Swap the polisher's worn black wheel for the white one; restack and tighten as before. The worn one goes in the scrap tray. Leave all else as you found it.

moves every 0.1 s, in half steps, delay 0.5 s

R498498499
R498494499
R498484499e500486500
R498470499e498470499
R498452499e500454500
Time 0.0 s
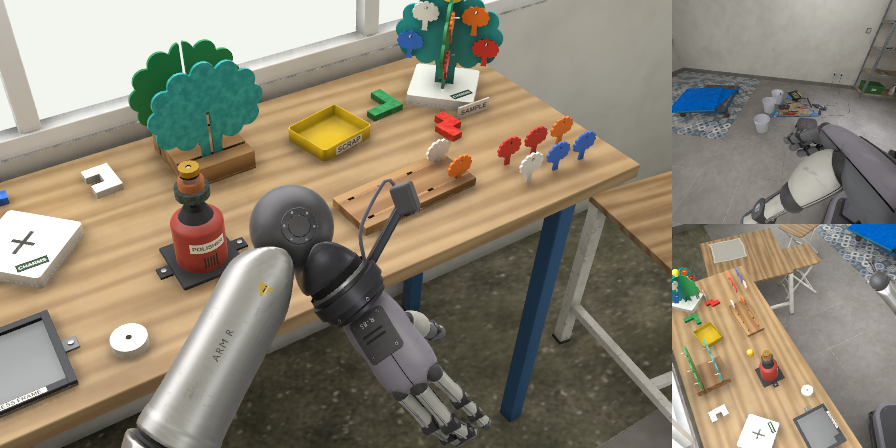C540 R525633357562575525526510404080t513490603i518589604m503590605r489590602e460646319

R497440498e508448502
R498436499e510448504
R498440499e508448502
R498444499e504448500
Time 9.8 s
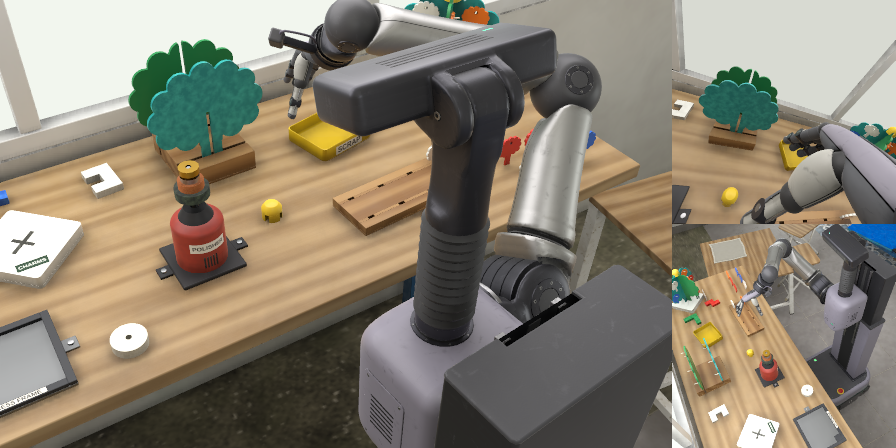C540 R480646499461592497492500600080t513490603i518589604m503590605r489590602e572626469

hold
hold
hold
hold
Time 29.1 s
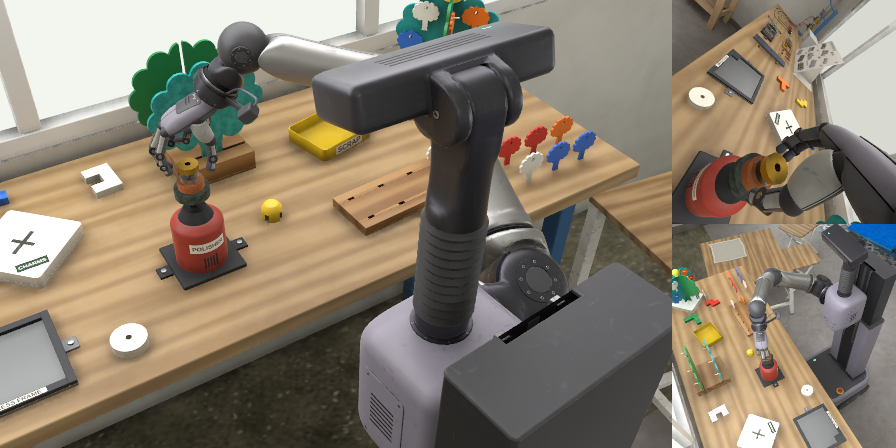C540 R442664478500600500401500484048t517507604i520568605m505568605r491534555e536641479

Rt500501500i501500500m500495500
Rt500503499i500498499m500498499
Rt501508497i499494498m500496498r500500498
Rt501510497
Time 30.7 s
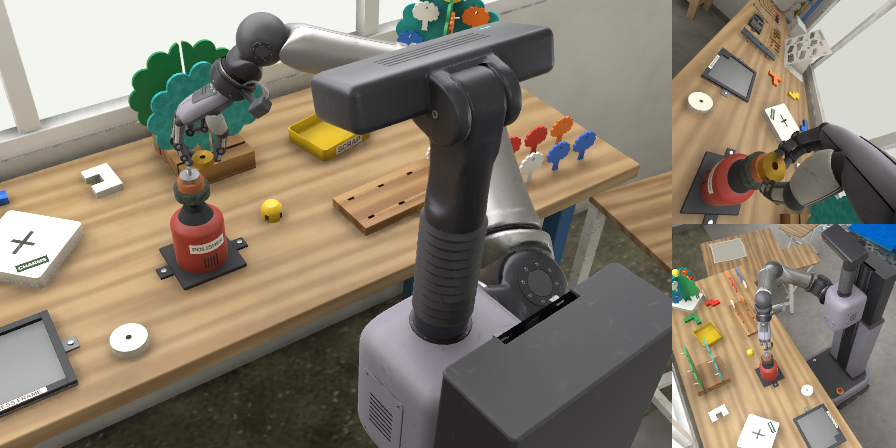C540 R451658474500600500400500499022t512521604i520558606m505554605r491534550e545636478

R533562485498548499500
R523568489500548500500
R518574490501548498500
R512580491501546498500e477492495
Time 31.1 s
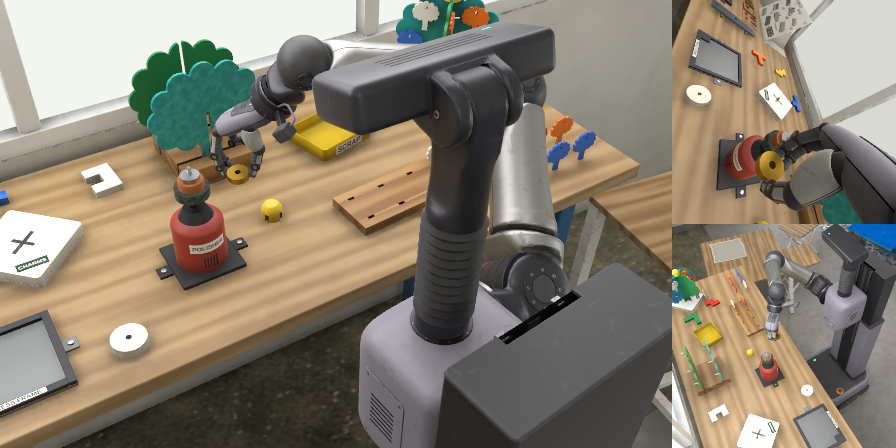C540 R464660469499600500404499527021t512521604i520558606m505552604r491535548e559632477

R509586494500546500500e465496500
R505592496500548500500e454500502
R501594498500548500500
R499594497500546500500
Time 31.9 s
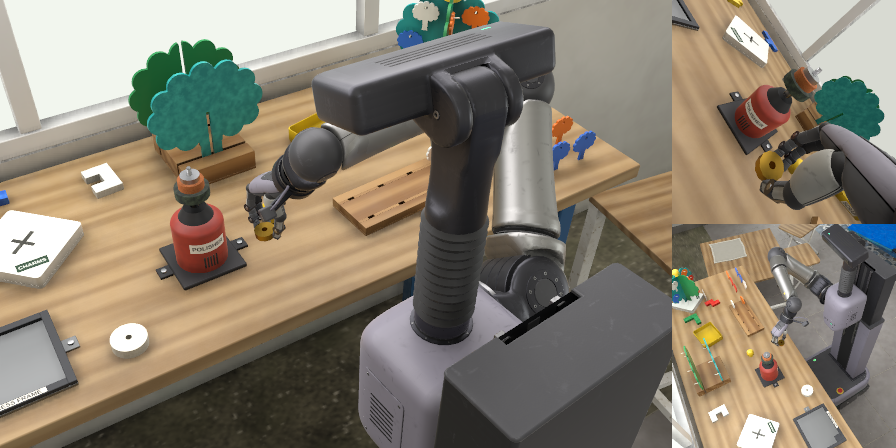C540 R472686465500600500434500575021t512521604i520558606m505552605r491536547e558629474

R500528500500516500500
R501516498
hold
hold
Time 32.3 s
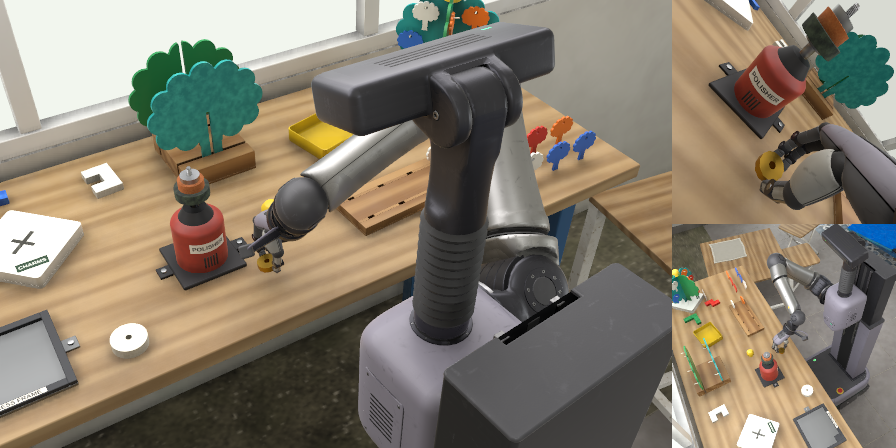C540 R472703465500600500458500591021t512521605i520558606m505552605r491536547e544630474

hold
R498500499500500500500
Rt503514496m500498499r500501499
hold
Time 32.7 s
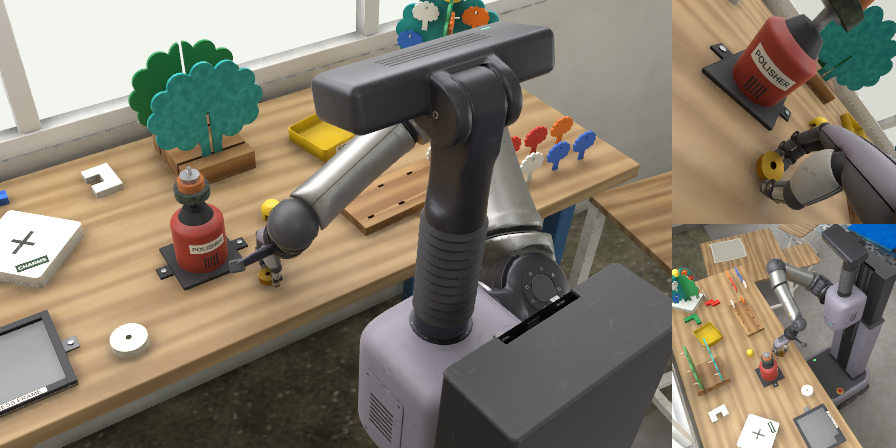C540 R472708465500600500466500594021t512521604i520558606m505552605r491536547e541631474

hold
Rt503511498i499491498
Rt501504499i500497499m500499500
R499502497t500499500i500501500m500501500
Rt500498500i500502500m500502500
Rt500497500i500504500m500504500
Rt500496500i500505500m500505500
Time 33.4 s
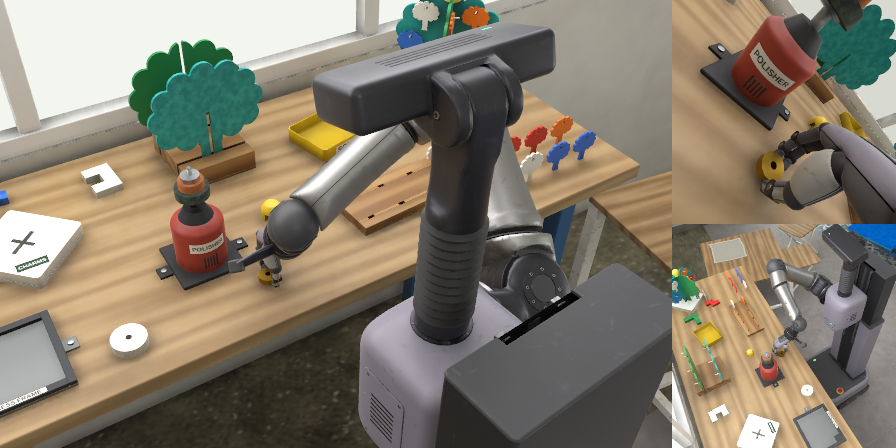C540 R472708465500600500467500594021t512521604i520558606m505552605r491537547e541631474

Rt500488500i500513500m500514501r500499504
Rt501485499i499515499m500515500r500497505
Rt501485499i499514499r500499505
Rt501494500m500508500r500499505
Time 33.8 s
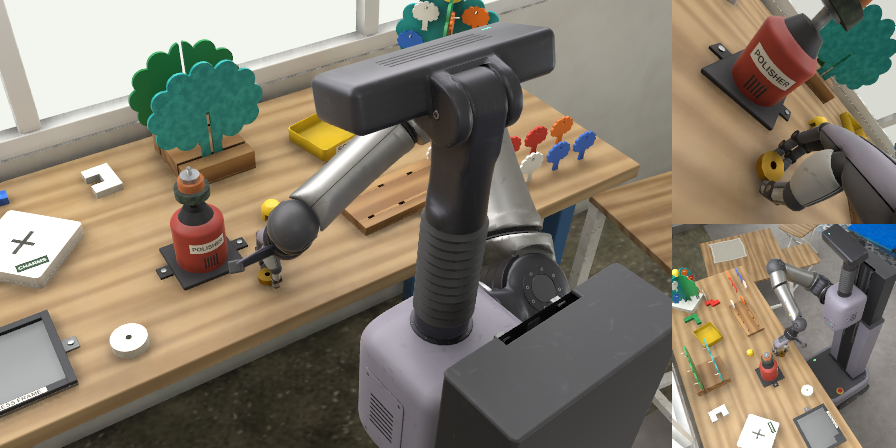C540 R472708465500600500467500594024t512520604i520559606m505553605r491537546e541631474

Rt500501500i500499500m500505500r500499504
Rt500504501i501495501
R500496500
R500484500r500500501
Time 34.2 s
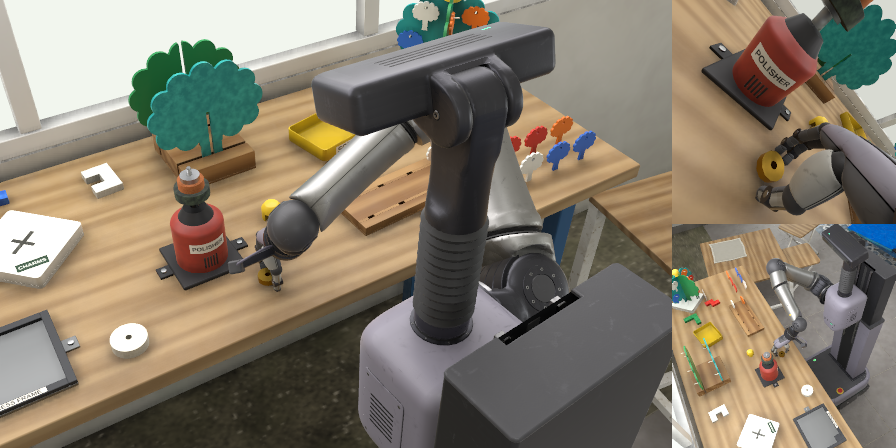C540 R472708465500600500467500594043t512511604i520569606m505564605r491535549e541631474

R500466500499498502500t500505500m500498500
R501442498497498505500t500510500i499497500m500495500r500501498
R501422498498498508500t500500499i500500499m500498501r500500501
R501400498496498510500t500497500r500500501e550478491
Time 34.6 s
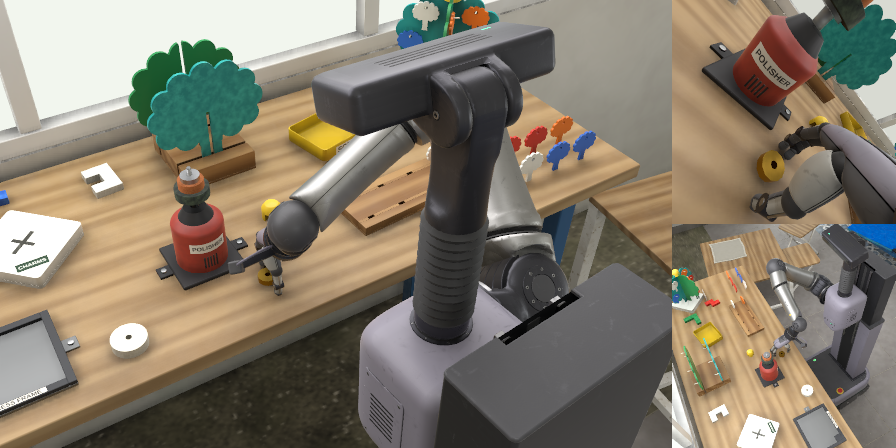C540 R472708465500600500467500594054t513506604i519574605m505571605r492534554e541631474

R498384499496498510500t500495500i500501500m500501500e553478490
R494376501496498510500e550480488
R491374504495498511500e540482485
R480376506495498511500e526484485
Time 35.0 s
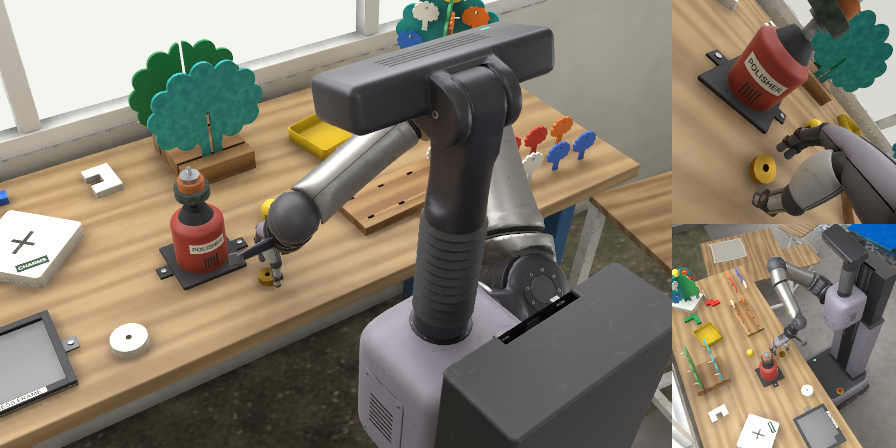C540 R472703465499600500466500594047t513511605i520570606m505571605r491534555e544629474

R467382512494498513500
R444396522494496513500
R423416530496496514500
R403448539496496514500
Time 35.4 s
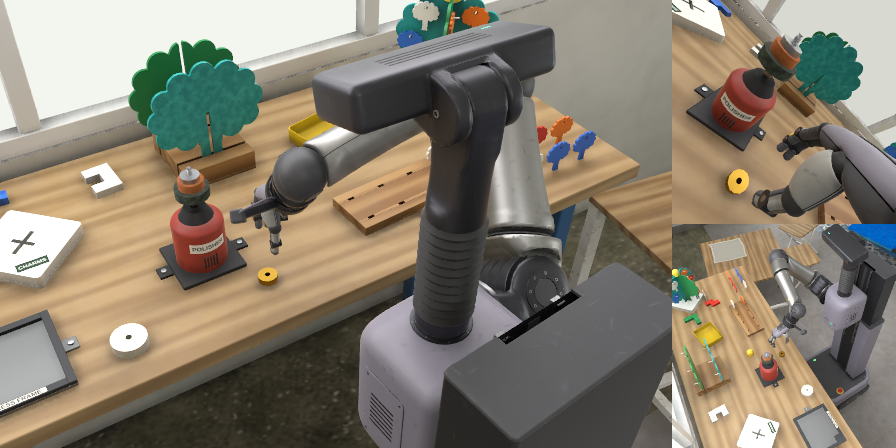C540 R472685466493600497465500594049t513508605i520571605m505570605r492534556e553625472

R392478542496498514500e422514501
R400508540495498511500
R416530533498498508500
R448548520
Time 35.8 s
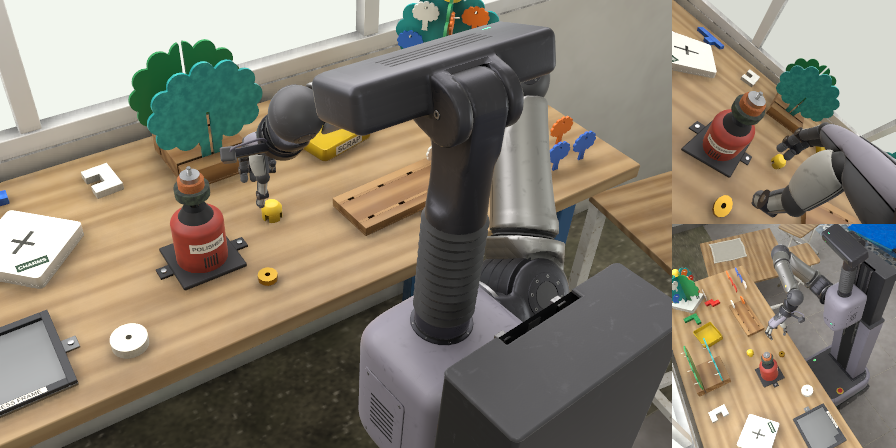C540 R466664468486599494464500593049t513508605i520570606m505570605r492534556e555623469

R476556509501500503500
R494552501
R501542498
R501524498
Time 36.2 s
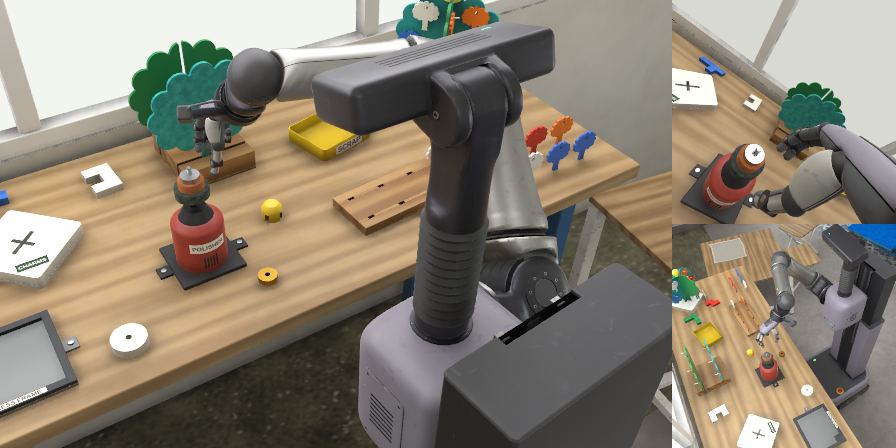C540 R447658476478597490462501592049t513508605i520570606m505570605r492534556e540625469

hold
R499502497
hold
hold
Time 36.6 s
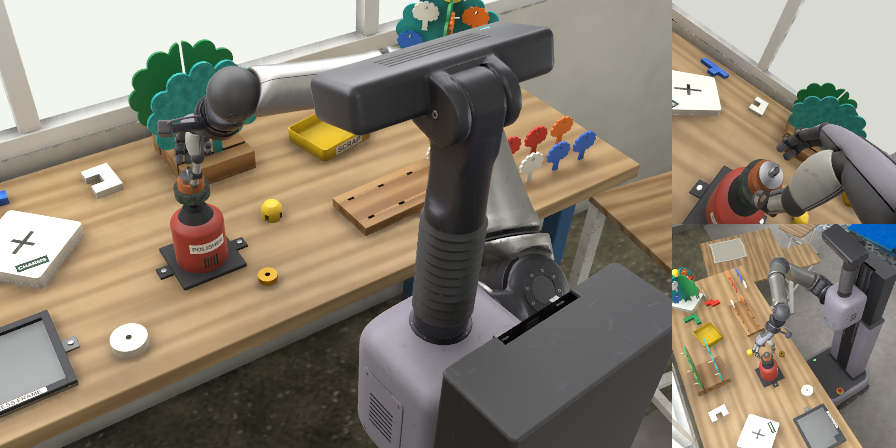C540 R442667478477597490461500592049t513508605i520570606m505570605r492534556e538627470

Rt500508500i500492500m500492500
Rt500512500i500489500m500488500
Rt500512500i500489500
Rt500502500i500500499m500500499r500500499
Rt500506498i500501499m500499498r500500498
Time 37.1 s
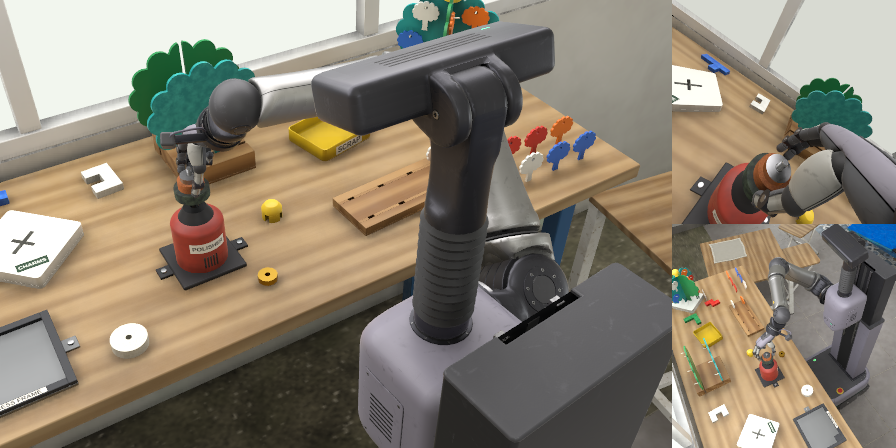C540 R443670478476597490462500592049t513508605i520570606m505570605r492534556e538627470

Rt501512497i499498499m500497498
R500490500t501513497i499496499m500496499r500500497e502504504
R500476500t501514497i499493499m500493499e502502501
R499462502i500493499r500500498
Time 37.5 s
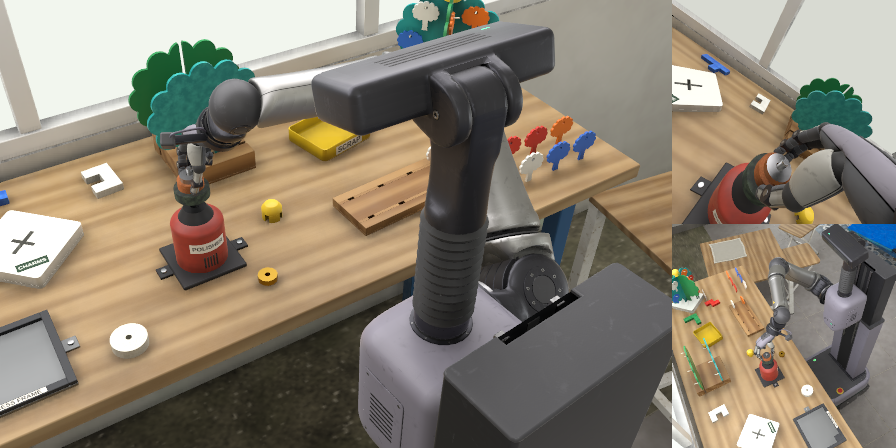C540 R443670477476597490462500592035t513515605i520562606m505563606r492534556e538627470

R500456500t501514497r500500498
R502454501r500500498
R508454502r500500498
R527460510500504500500r500500498
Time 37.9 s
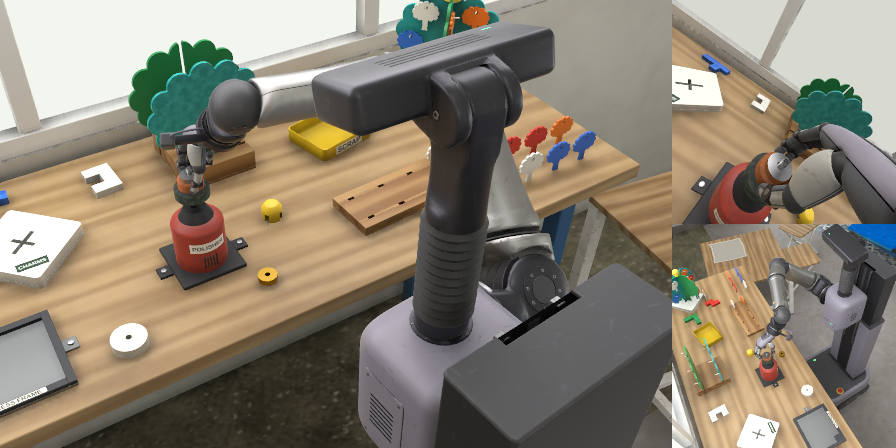C540 R443669477476597490461500592033t513516604i519563605m505562604r492534553e538628470

R555468517500506500500
R585480526500510500500r500501498e577498517
R605492532500512500500e594506523
R612510536500516500500e601514522
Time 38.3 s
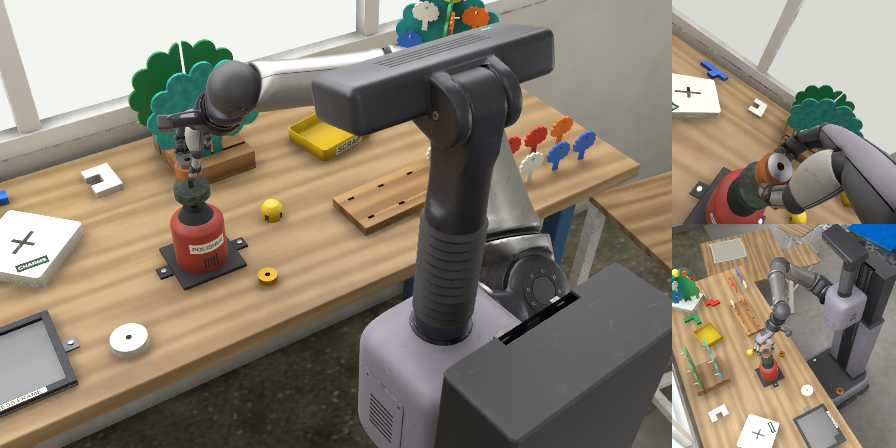C540 R443662477476597490462500592032t513516604i520561605m505561604r492534551e538626469

R612530536500518500500e601522519
R599554530500520500500r500501499
R583578525500520500500
R562598517501518498500
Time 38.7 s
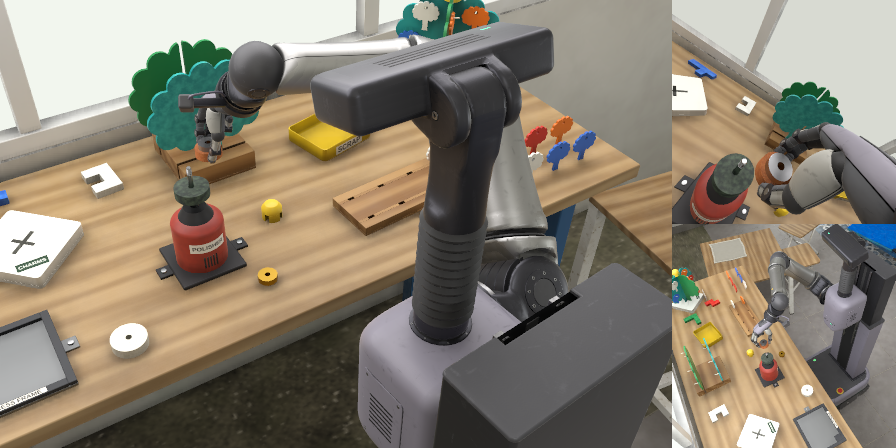C540 R453657481476597491465500594032t513517604i520562605m505561605r492534549e545625470

R544612513499518497500e530536521
R526618507498516499500e507536523
R512620503500516500500e490534524
R506616499500514500500
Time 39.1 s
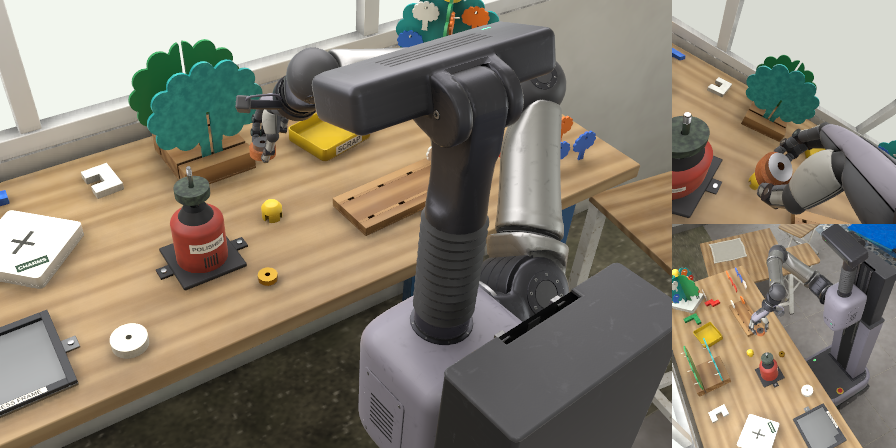C540 R472664487474596494476500597032t513517604i520562605m505561605r492535548e563628473

R502604497500512500500
R499588497500510500500
R499570497500508500500
R499552497500506500500
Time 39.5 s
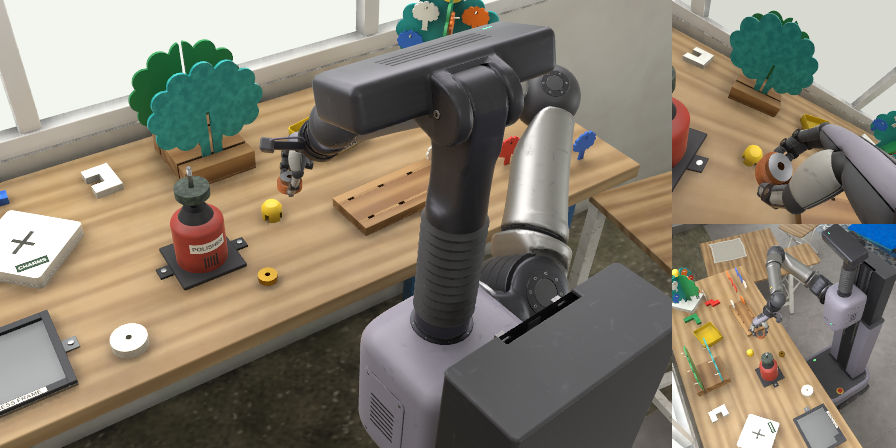C540 R479686490474597497487500599032t513517604i520562605m505561605r492536547e569636478

R499536497500504500500
R499522497
hold
hold
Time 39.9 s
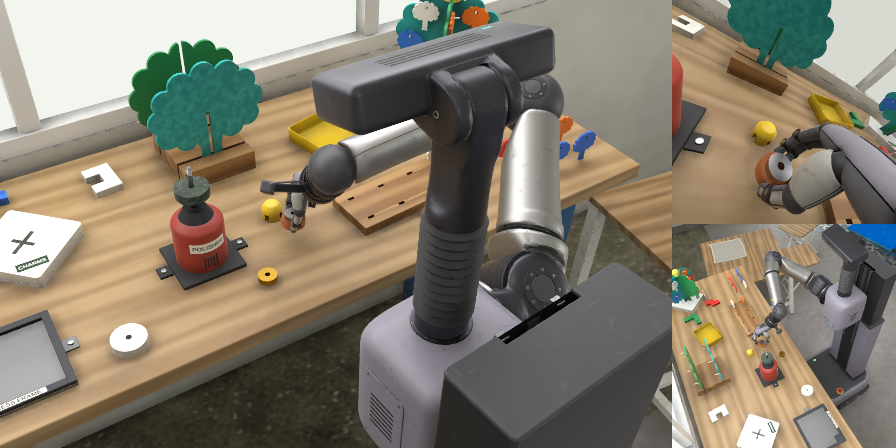C540 R480703490474596498494500600032t513517604i520562605m505561605r492536547e564639481

hold
Rt500507499i499497499m500497499
Rt500499500i500499500m500499500
Rt500498500i500501500m500501500
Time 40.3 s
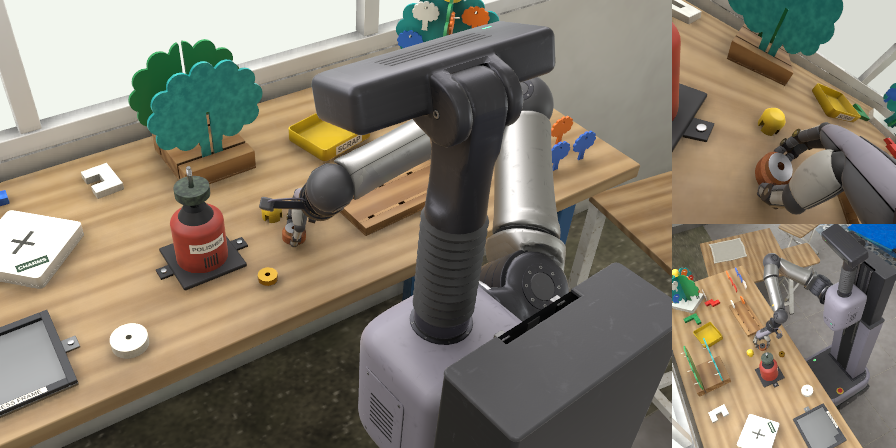C540 R480708490474596499496500600032t513517604i520562605m505561605r492536547e562641482

Rt500497500i500503500m500503500
Rt500497500i500504500m500505500
Rt500493500i500508500m500510500r500499502
Rt500488500i500513500m500517500r500499504
Rm500517500r500499504
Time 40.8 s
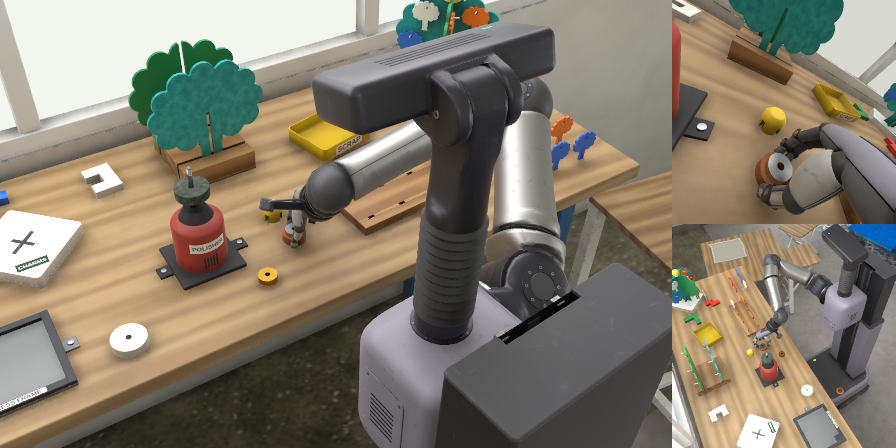C540 R480708490474596499496500600034t513515604i520562605m505561605r492536547e562641482

Rm500515500r500499505
Rt500497500r500499504
Rm499504500r500499504
Rm499500500
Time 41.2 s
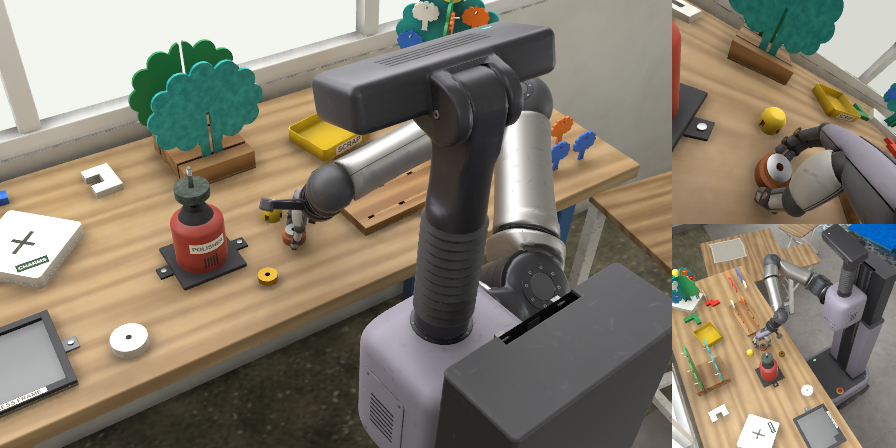C540 R480708490474596499496500600045t513510604i520568605m505568604r492535548e562641482

Rm500496500
Rm500494500
R498490499m500493501
R498476499m500494501
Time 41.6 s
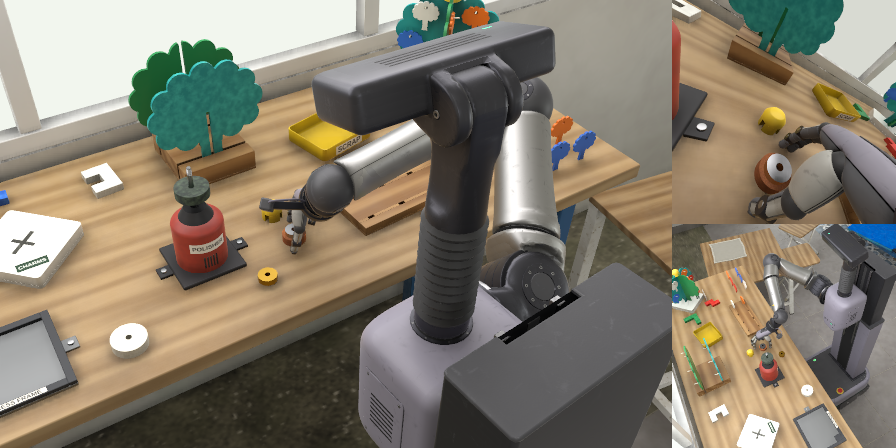C540 R480708490474596499496500600067t512501604i520577605m506585605r492534554e562641482

R498454499e518490494
R499434497501498503500m500499500
R499412497500498504500
R499394497500496504500m500501500
R497382498500496504500
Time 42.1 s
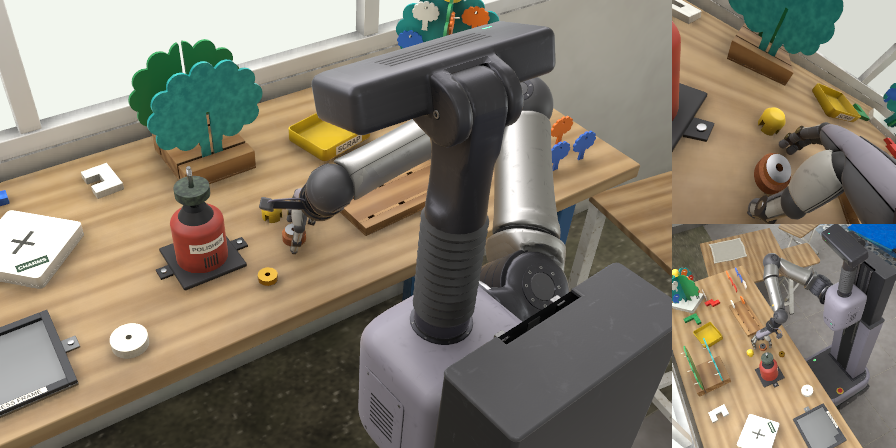C540 R480706490474596499496500600064t512501604i520577605m505578605r492533555e563640481

R491376495501494506500e520474479
R482378491500494507500
R468382487500494507500
R449392480499494506500
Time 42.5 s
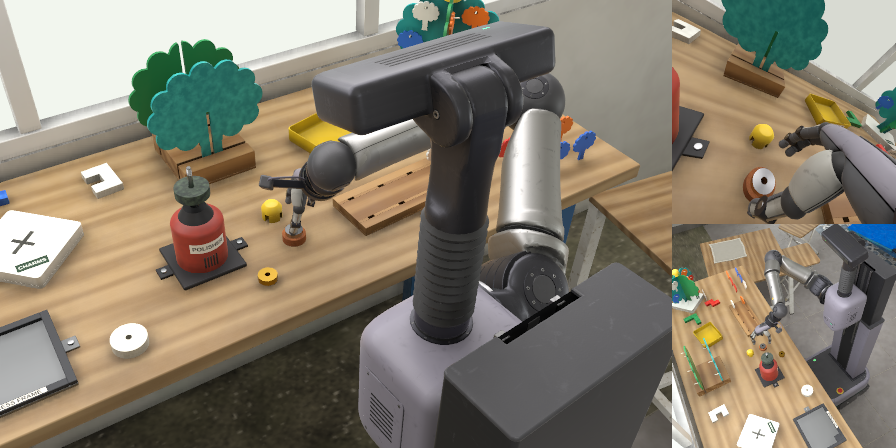C540 R480695490472596498495500600063t512501604i520577605m505577605r492533555e566638480

R427406474500494507500
R409428468499494509500e424468482
R395454464499494509500e409476484
R388480462499494506500e400484483
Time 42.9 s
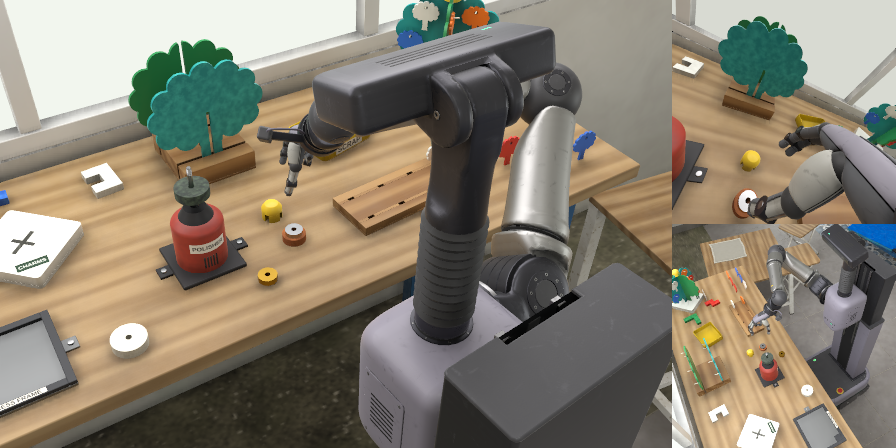C540 R478674489469595497492500600064t512501604i520577605m505577605r492533555e569633476

R382498458499494506500e395490480
R398522463e410500482
R428548472501498506500e436510494
R460566485
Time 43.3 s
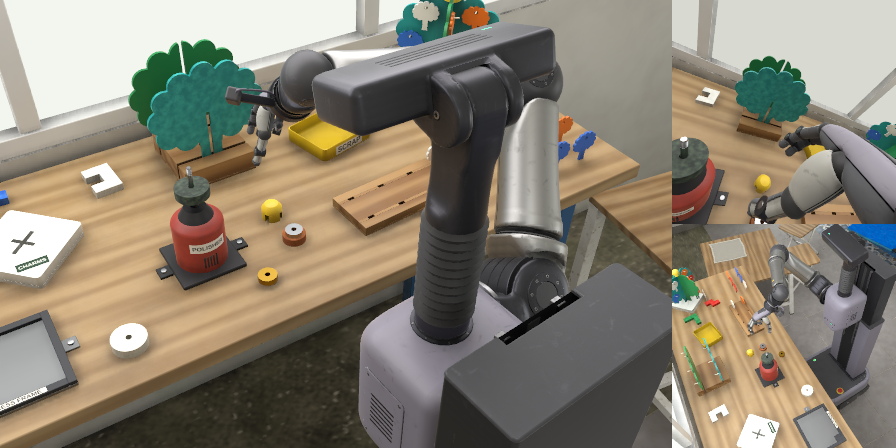C540 R465659485465593496488500599064t512501604i520577605m505577605r492533555e561626472

R484568492
R495560497
R499548497
R501532498
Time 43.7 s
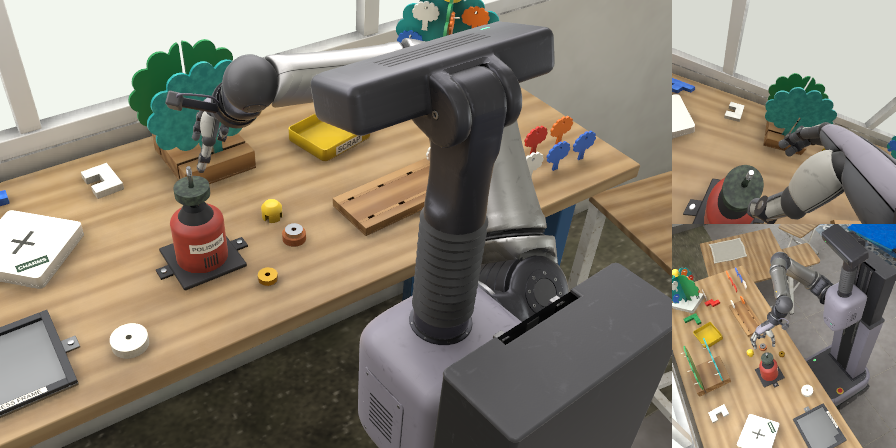C540 R445660478462592494485500599064t512501604i520577605m505577605r492533555e540624469

hold
hold
hold
hold
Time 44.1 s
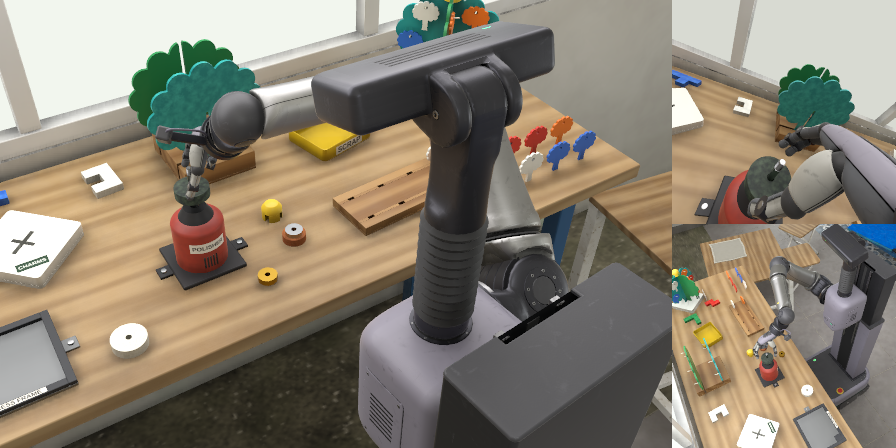C540 R443670477461592495485500599064t512501604i520577605m505577605r492533555e538626469

Rt500510500i500490500m500492500
Rt500513500i500487500m500488500
Rm500488500
Rt500504500i500499500m500499499
Rt501508500i499498500m500500499r500501498
Rt501514499i499495500m500497499r500500497
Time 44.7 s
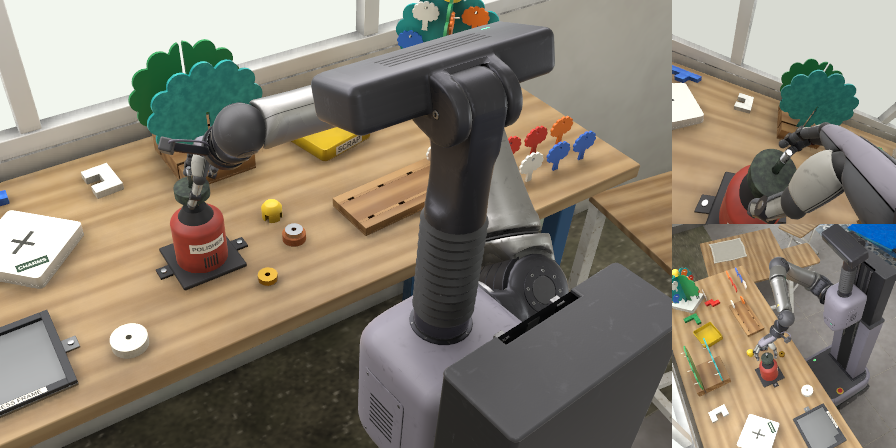C540 R443674477461592494485500599064t512501604i520577605m505577605r492533555e538627470

R500492500
R500476500t501515498i499492499m500493499r500500498
R500462500t501515498i499491499r500500498e504496498
R500454500r500500498
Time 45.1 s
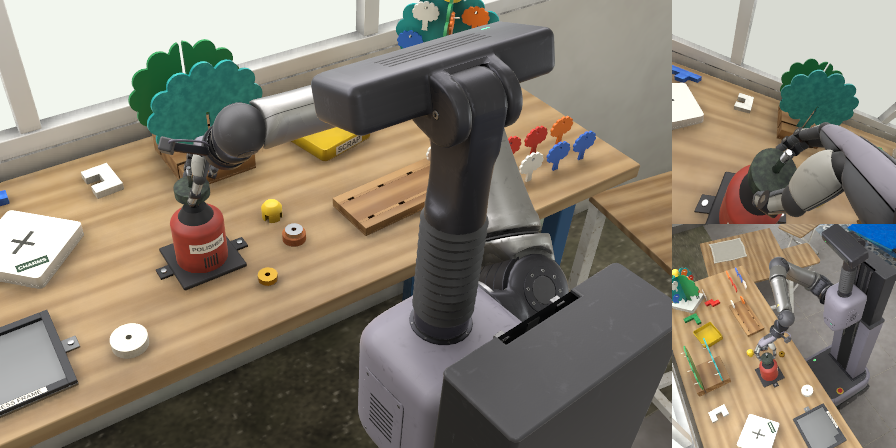C540 R443674477461592494485500599047t512509604i520568605m505568606r492533555e538627470

R500454500i500492499r500500498
R500454500r500500498
R502454504
R505456510t501516498r500501498
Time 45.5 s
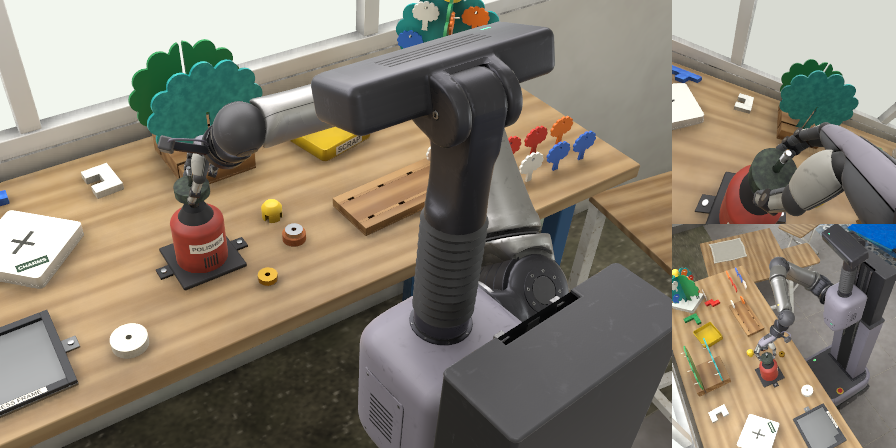C540 R443672477461592494485500599045t512510605i520568605m505568605r492534552e538626470

R516462531500504500500
R532470559500510500500e528504512
R548482583500514500500e539512521
R557492598500516500500r500501499e545518525
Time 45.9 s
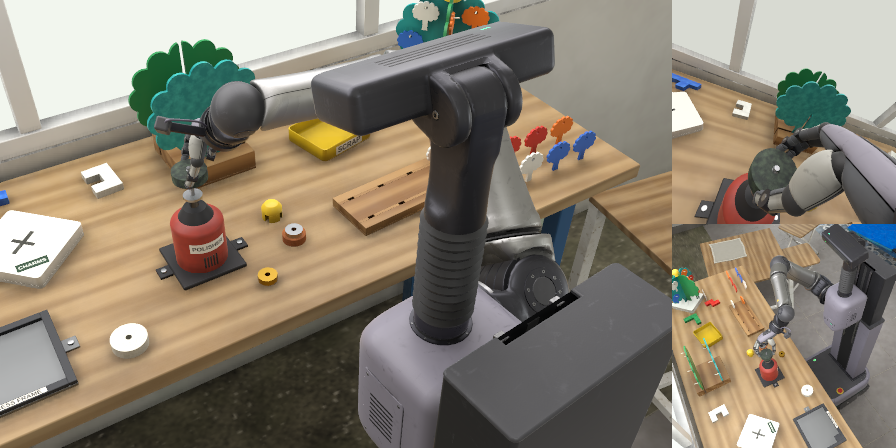C540 R443665477461592494485500599045t512510605i520567605m505568605r492534550e539625469

R561502608500518500500e547520527
R562512609500518500500e545522525
R562520609500518500500e543524526
R561528608500518500500e539528524
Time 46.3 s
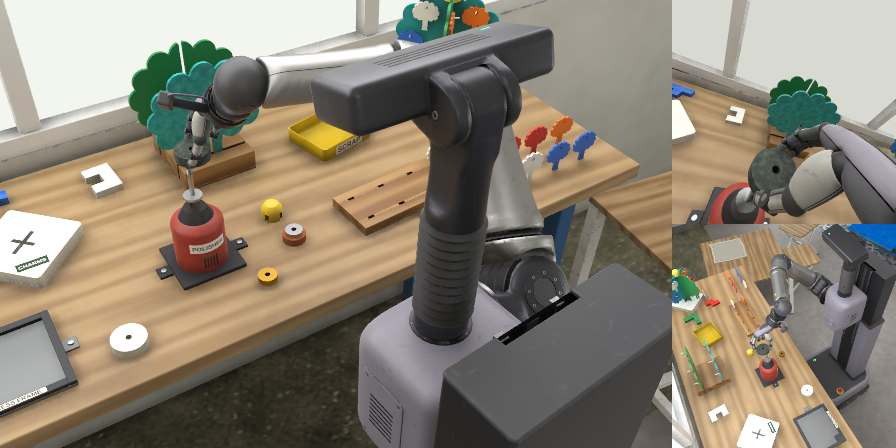C540 R445658482461592495487500599045t512510605i520567605m505568605r492535548e541624469

R561534608501518498500e535530524
R560540605501518498500
R561544603501518498500
R559546602500518500500
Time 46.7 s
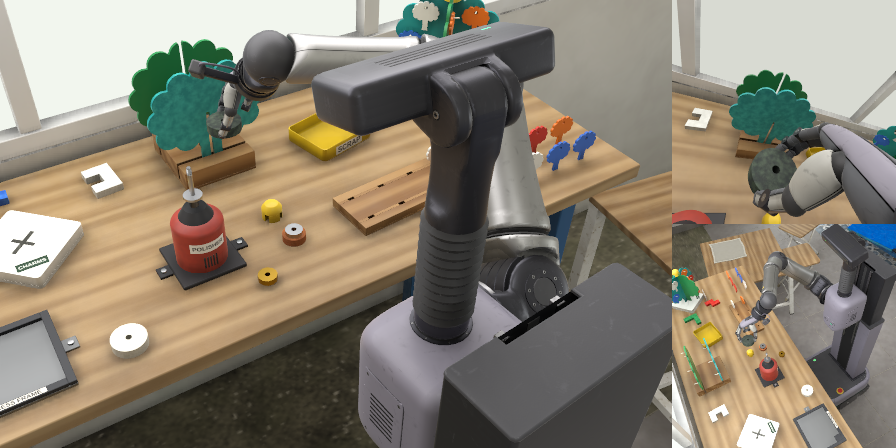C540 R456658500460592499497500600045t512510605i520567605m505568605r492536547e549628473

R559548602502518501500
R558548601502518501500e514536520
R556550600502518501500e509538520
R558550601500520500500e500538519
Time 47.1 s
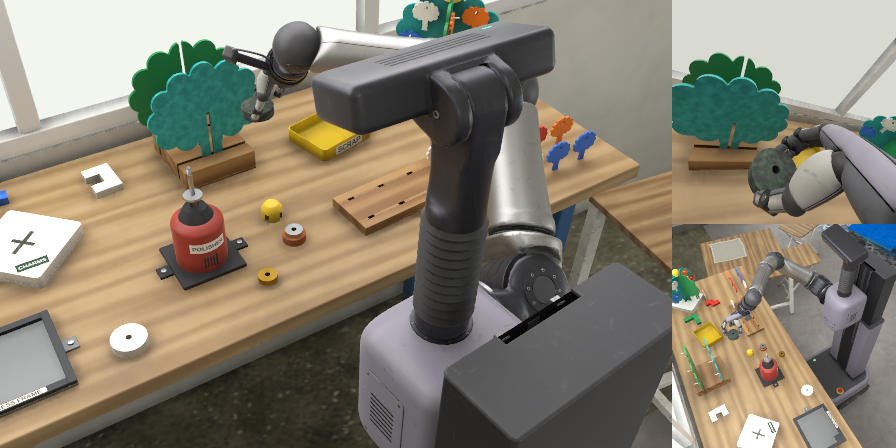C540 R466664520461592503508500600045t512510605i520567605m505568605r492536547e556633477

R555554597501518498500e494536517
R555560595501520498500
R546564578501518498500
R534566556502516501500
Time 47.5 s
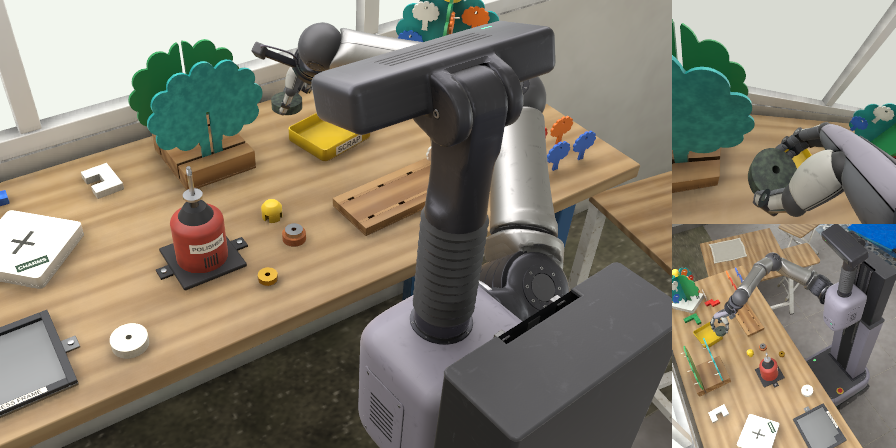C540 R477672538461592507519500598045t512510605i520567605m505568605r492536547e559638480

R519552530502510501500
R509530512502506501500
hold
hold
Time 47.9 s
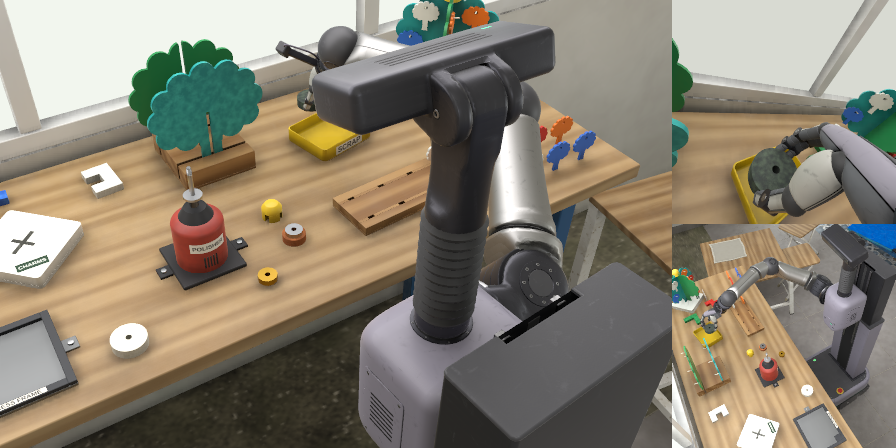C540 R488683558463592512531500595045t512510605i520567605m505568605r492536547e558646484

hold
hold
hold
R499496497
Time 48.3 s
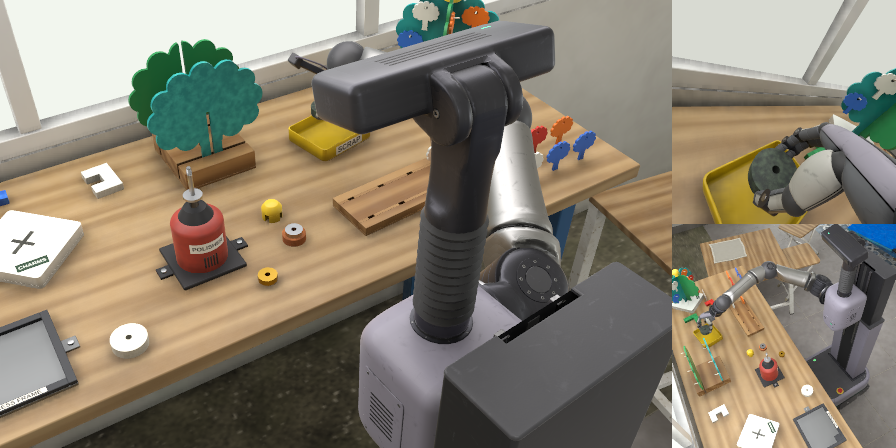C540 R492692564463592514537500593045t512510605i520567605m505568605r492536547e557649485

R499494497
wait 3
R499516497
R499534497
R500552496
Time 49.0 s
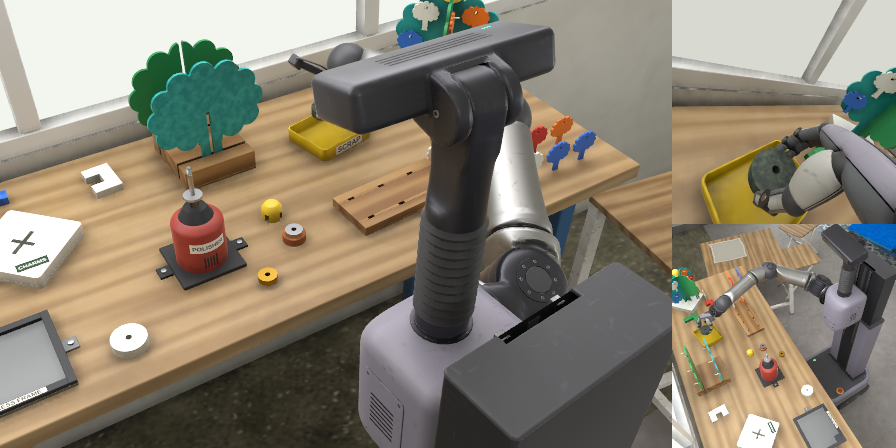C540 R492692564463592515537500593045t512510605i520567605m505568605r492536547e557649485

R501556498
R501550498e503524507
R501540498
R500528496
R499518497
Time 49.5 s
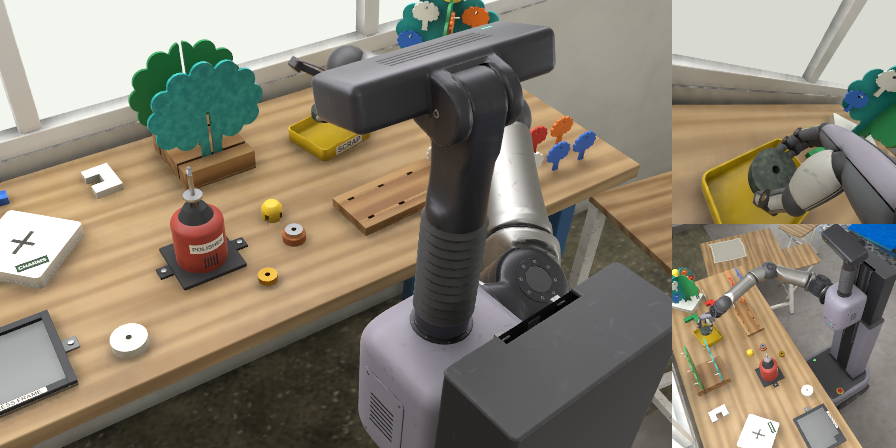C540 R492694564463592515537500593045t512510605i520567605m505568605r492536547e557649486

R499510497
hold
hold
hold
